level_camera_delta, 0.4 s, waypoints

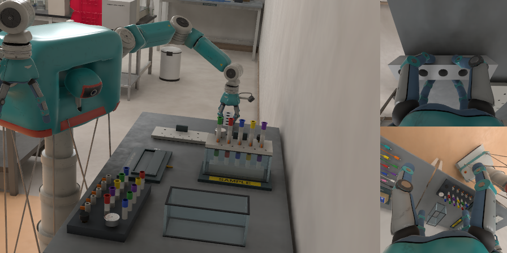R -353 383 1023, 0 100 0, 38 0 93, 126, tips 0 -73 123, 72 0 123, 0 72 123, -72 0 123. L 217 696 1943, -1 100 0, 63 1 -78, 47, tips 0 29 122, 30 0 122, 0 -31 122, -31 0 123. Base. Camera 1555, 3 36 93, 100 -8 0

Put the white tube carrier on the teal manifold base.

R500500500 L452472437500500501485t500472487i464500480m500537479r538500479 B500500500
